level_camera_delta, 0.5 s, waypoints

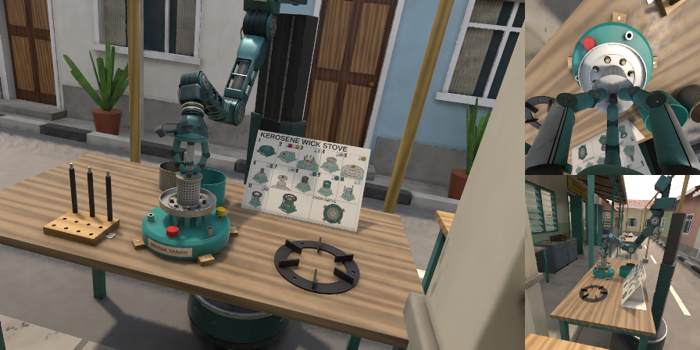R -164 376 937, -1 100 0, -17 0 99, 20, tips 0 -18 152, 16 9 152, -16 9 152. Base. Camera 595, 4 36 93, 99 -12 0

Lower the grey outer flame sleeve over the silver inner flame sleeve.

R500482501500500500522t500487500i511506500m489506501 B500500500
